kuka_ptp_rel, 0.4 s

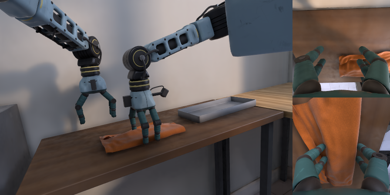R joints 84 -6 -107 76 -93 73 90, 408 100 19, 1 -1 -100, -99 13 -1, 73, tips 19 -45 131, 19 45 131, -19 45 131, -19 -45 132. L joints 98 36 -116 82 -80 70 -56, 539 203 73, 0 0 -100, -16 -99 0, 84, tips 19 50 131, 19 -50 131, -19 -50 131, -19 50 131. Torso joints 642. Base. Camera -17 326 216, 85 -49 -18, -51 -85 -11

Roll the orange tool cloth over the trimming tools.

R: PTP_REL {A1 0.12, A2 0.15, A3 -0.26, A4 3.14, A5 -0.71, A6 -0.18, A7 4.36}
R: GRIP(70.7)
